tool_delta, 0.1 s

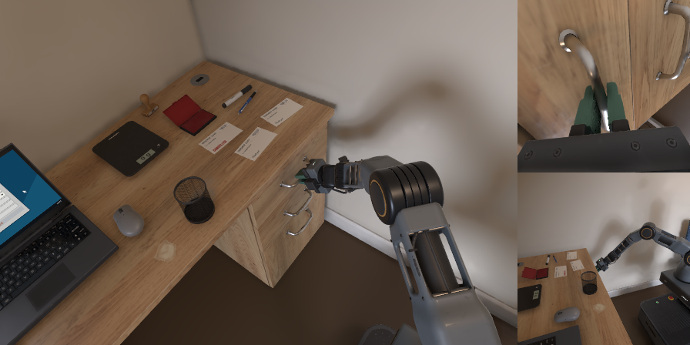R 30 839 682, -64 57 53, 43 83 -36, 12. Camera 887, -10 76 64, 99 13 0

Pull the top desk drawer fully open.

R500523466499500499488
